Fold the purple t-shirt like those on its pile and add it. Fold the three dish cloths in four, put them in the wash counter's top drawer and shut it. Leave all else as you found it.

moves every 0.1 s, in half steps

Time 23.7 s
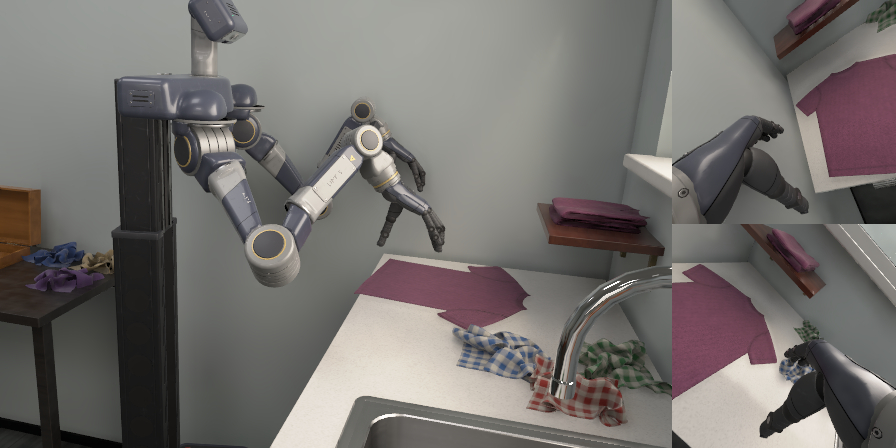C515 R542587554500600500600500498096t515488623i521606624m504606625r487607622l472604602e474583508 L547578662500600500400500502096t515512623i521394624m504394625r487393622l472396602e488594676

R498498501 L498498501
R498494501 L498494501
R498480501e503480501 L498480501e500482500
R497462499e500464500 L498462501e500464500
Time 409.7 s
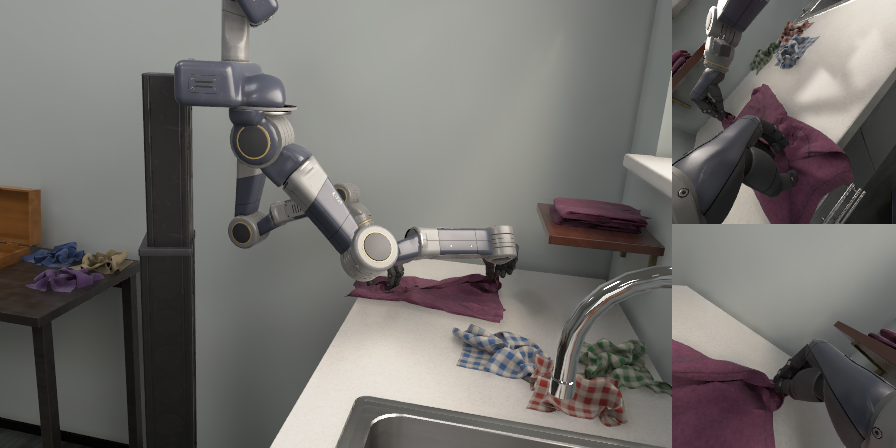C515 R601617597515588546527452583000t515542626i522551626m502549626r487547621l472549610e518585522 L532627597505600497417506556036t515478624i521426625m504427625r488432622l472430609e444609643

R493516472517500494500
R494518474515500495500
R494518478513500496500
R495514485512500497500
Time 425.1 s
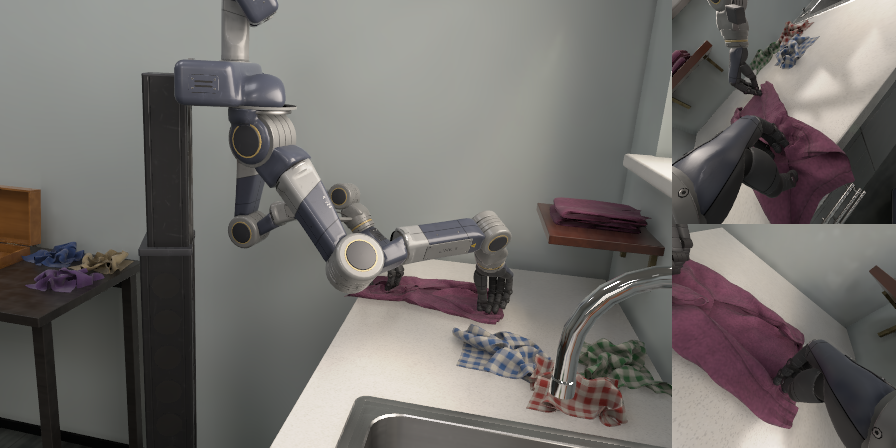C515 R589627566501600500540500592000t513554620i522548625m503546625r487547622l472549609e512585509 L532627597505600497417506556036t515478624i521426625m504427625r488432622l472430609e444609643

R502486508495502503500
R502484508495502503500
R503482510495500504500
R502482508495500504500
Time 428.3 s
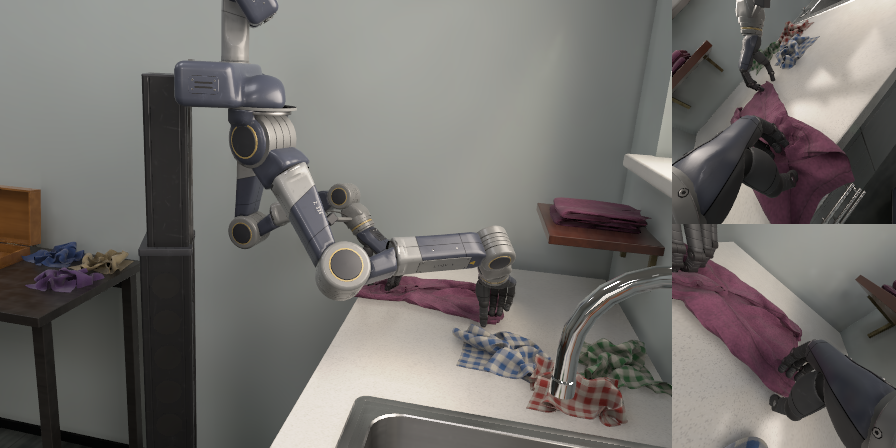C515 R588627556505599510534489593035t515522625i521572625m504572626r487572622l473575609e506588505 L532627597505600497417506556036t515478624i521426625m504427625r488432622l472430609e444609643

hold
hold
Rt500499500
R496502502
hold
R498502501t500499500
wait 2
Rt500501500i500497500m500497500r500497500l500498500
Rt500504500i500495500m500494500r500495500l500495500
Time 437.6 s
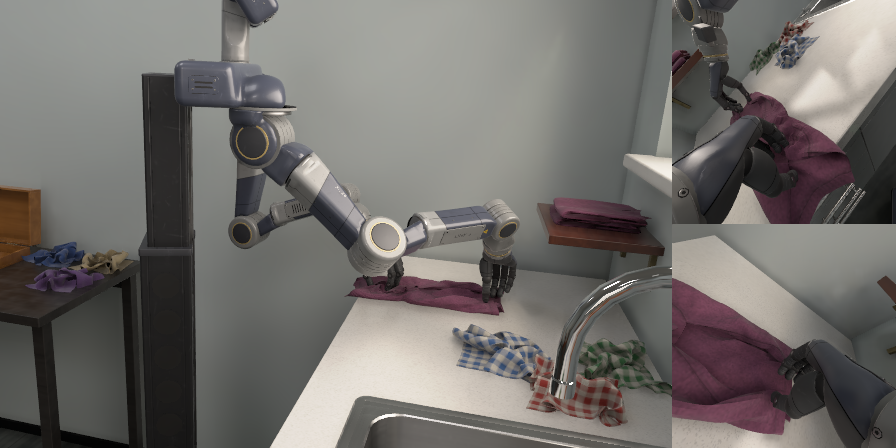C515 R595624581499600499538501593026t515526624i521567625m504568625r488568621l472570609e522579518 L532627597505600497417506556036t515478624i521426625m504427625r488432622l472430609e444609643

R498470510504520498500
R495458509500520500500
R494454505498520501500e503490488
R492456506499522498500e503490488
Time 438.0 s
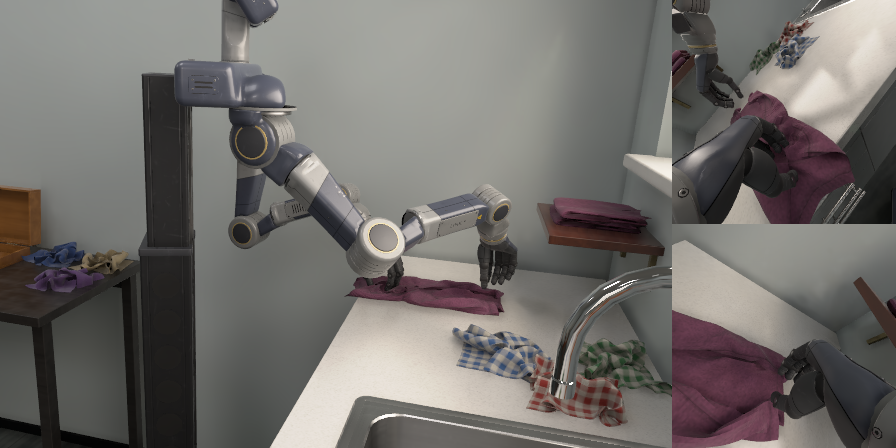C515 R594615582500600500552500586026t515526624i521567625m504568625r488568621l472570609e521579516 L532627597505600497417506556036t515478624i521426625m504427625r488432622l472430609e444609643

R493460504501524497500
R491468500503526496500
R488474499505528496500
R488476497505528496500
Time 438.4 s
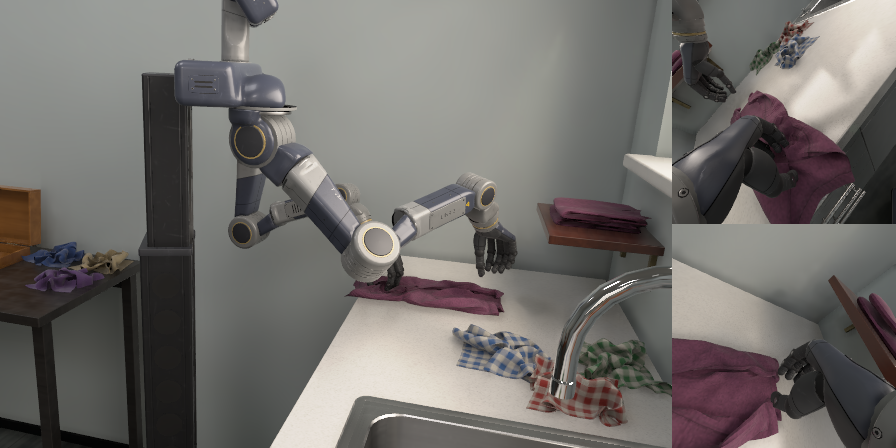C515 R593609582503600502568496573026t515526624i521567625m504568625r488568621l472570609e519581513 L532627597505600497417506556036t515478624i521426625m504427625r488432622l472430609e444609643

R487476495505528496500
R486478494504530494500
R483480493504530494500
R481482489505528496500
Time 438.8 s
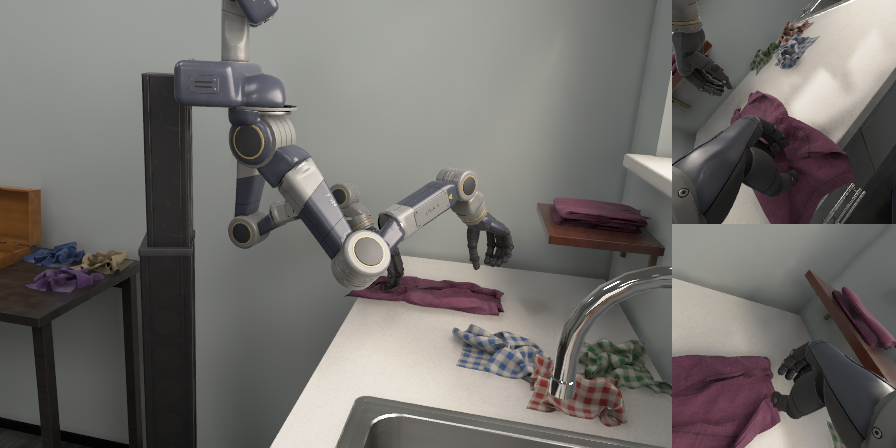C515 R590604581508600504582491556026t515526624i521567625m504568625r488568621l472570609e514585512 L532627597505600497417506556036t515478624i521426625m504427625r488432622l472430609e444609643

R482484486503528496500
R482486486503526496500
R484490490503522496500
R487494491503518496500
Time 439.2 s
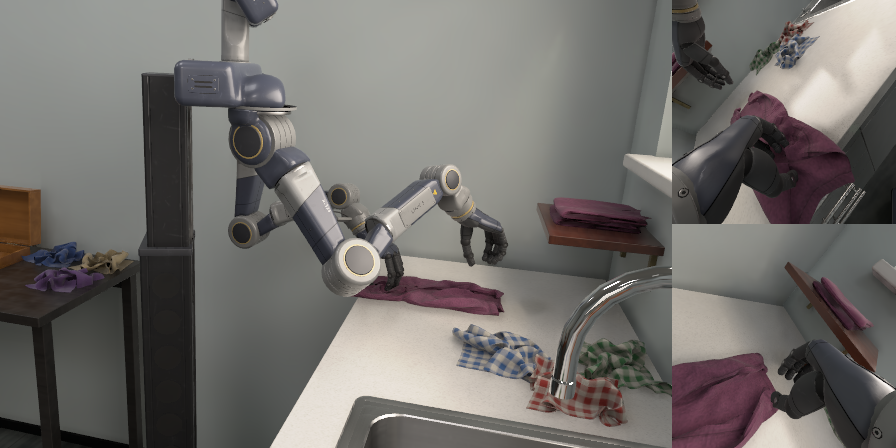C515 R587602578512599505591487540026t515526624i521567625m504568625r488568621l472570609e510588512 L532627597505600497417506556036t515478624i521426625m504427625r488432622l472430609e444609643

R490496494501512497500
R493498495499506498500
Re502496495
R498498501500502500500
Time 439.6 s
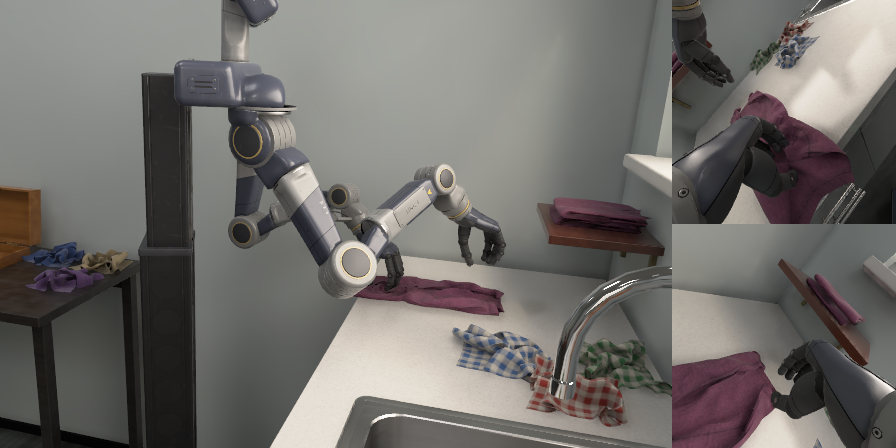C515 R586601577513599505592486536026t515526624i521567625m504568625r488568621l472570609e509589512 L532627597505600497417506556036t515478624i521426625m504427625r488432622l472430609e444609643

hold
hold
L493504504
L490504503
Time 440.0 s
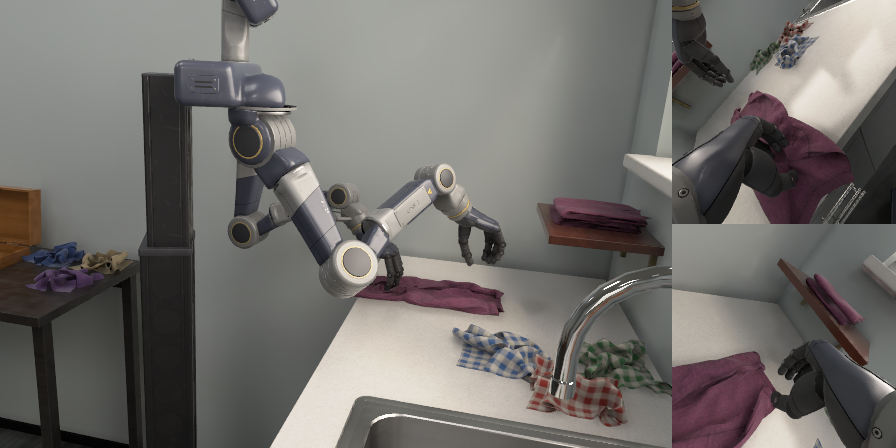C515 R586601577513599505593486535026t515526624i521567625m504568625r488568621l472570609e509589512 L532627597505600497417506556036t515478624i521426625m504427625r488432622l473430609e444609643

L487504504
L484504503
L482504504
L484504503
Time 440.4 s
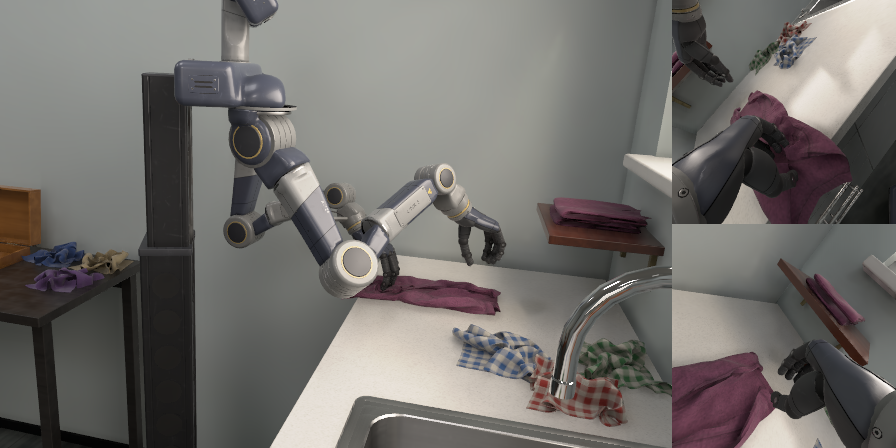C515 R586601577513599505593486535026t515526624i521567625m504568625r488568621l472570609e509589512 L529627598505600497417506556036t515478624i521426625m504427625r488432622l472430609e441609643

L487504504
L488504503
hold
L495504503
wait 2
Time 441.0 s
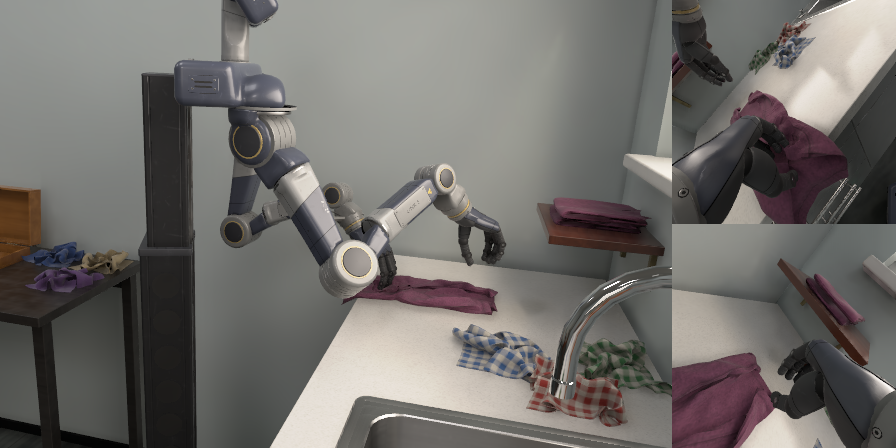C515 R586601577513599505593486535026t515526624i521567625m504568625r488568621l472570609e509589512 L528627598505600497417506556036t515478624i521426625m504427625r488432622l473430609e439609642

hold
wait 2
Re493512517
Re484526537
Re481532547
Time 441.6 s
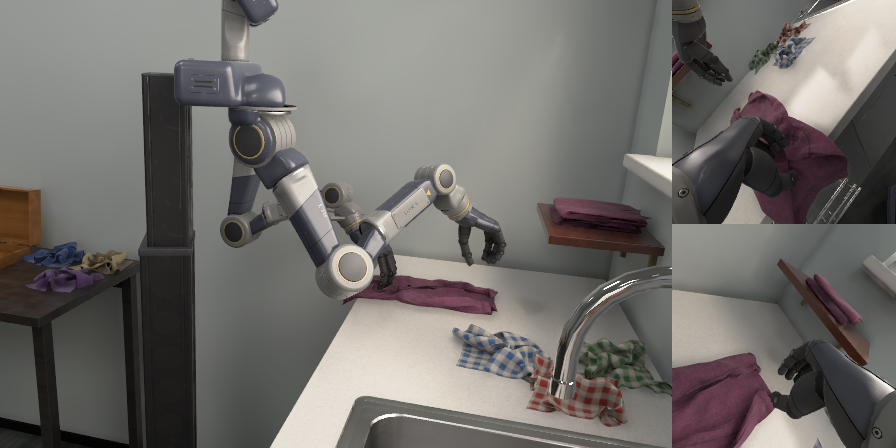C515 R586601577513599505593486535026t515526624i521567625m504568625r488568621l472570609e507592516 L528627598505600497417506556036t515478624i521426625m504427625r488432622l472430609e439609642

Re482528549
Re484524548
Re485520547
Re484518545
